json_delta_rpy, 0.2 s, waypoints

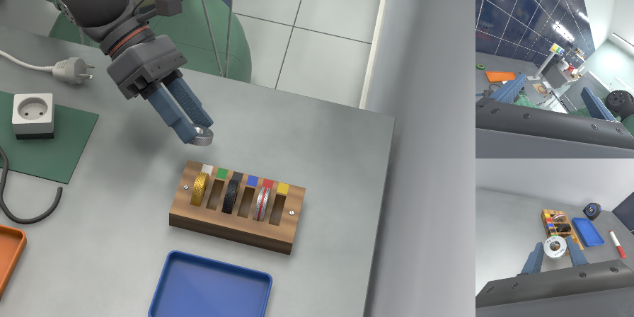R 768 -233 70, 84 31 -46, 53 -66 54, 44. L 541 -35 545, -5 -100 -7, -90 1 43, 110. Camera 1326 -503 861, -50 31 -81, 44 90 7

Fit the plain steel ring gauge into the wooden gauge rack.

{"right": {"position": {"x": 1.6, "y": -0.8, "z": 11.9}, "rotation": {"roll": -10.3, "pitch": -4.6, "yaw": 11.5}, "grip": 0.31}, "left": {"position": {"x": 0.0, "y": -0.3, "z": -0.1}, "rotation": {"roll": 0.0, "pitch": -0.1, "yaw": 0.0}}}
